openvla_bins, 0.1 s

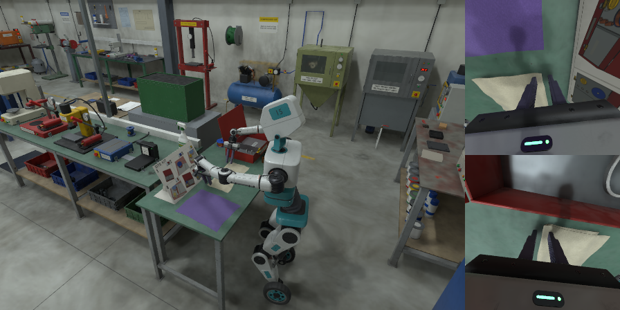R -28 58 2301, -15 97 21, 89 23 -40, 30. L -182 207 2047, 17 66 73, -89 -23 41, 30. Base. Camera 1219, 0 -87 -50

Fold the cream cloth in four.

128 123 126 128 128 128 59 128 123 125 128 128 128 59 128 128 128
